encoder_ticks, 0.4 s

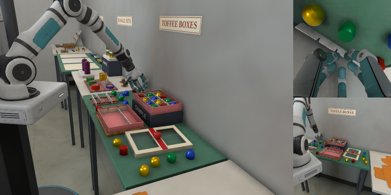R joints -54 39 94 -35 22 -16, 511 527 56, 45 24 -86, -21 96 16, 24, tips 0 -20 147, 19 -6 147, 12 16 146, -12 16 147, -19 -6 146. Torso joints 605. Base. Camera 631 -783 473, -6 94 -34, 100 8 3
1434,2490,3122,1645,2303,1867,24,0,-20,147,19,-6,147,12,16,146,-12,16,147,-19,-6,146,605,0,0,2048

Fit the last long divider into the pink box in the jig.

1439,2533,3090,1617,2291,1890,24,0,-20,147,18,-6,146,11,16,146,-12,16,147,-20,-7,147,605,0,0,2048
